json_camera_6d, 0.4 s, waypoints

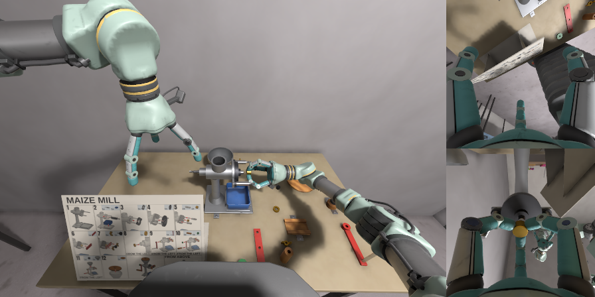R 93 94 661, -100 -1 1, -1 18 -98, 18, tips 0 -18 131, 15 7 132, -14 8 132. L -143 18 394, 0 76 65, 100 1 -1, 142, tips 0 82 147, 71 -41 147, -71 -41 147. Base. Camera 1468, 0 -76 -65
{"right": {"position": [0.093, 0.094, 0.661], "rotation": [-0.010, 0.983, 0.183, -0.014, 0.183, -0.983], "gripper": 0.018, "thumb": [0.000, -0.018, 0.131], "index": [0.015, 0.007, 0.132], "middle": [-0.014, 0.008, 0.132]}, "left": {"position": [-0.143, 0.018, 0.394], "rotation": [0.011, -0.646, 0.763, 1.000, 0.007, -0.008], "gripper": 0.142, "thumb": [0.000, 0.082, 0.147], "index": [0.071, -0.041, 0.147], "middle": [-0.071, -0.041, 0.147]}, "base": [0.000, 0.000, 0.000]}

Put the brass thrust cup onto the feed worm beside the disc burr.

{"right": {"position": [0.088, 0.095, 0.659], "rotation": [-0.020, 0.983, 0.181, -0.002, 0.181, -0.983], "gripper": 0.003, "thumb": [0.000, -0.011, 0.127], "index": [0.003, 0.000, 0.124], "middle": [-0.003, 0.004, 0.125]}, "left": {"position": [-0.143, 0.018, 0.394], "rotation": [0.011, -0.646, 0.763, 1.000, 0.007, -0.009], "gripper": 0.142, "thumb": [0.000, 0.082, 0.147], "index": [0.071, -0.041, 0.147], "middle": [-0.071, -0.041, 0.147]}, "base": [0.000, 0.000, 0.000]}
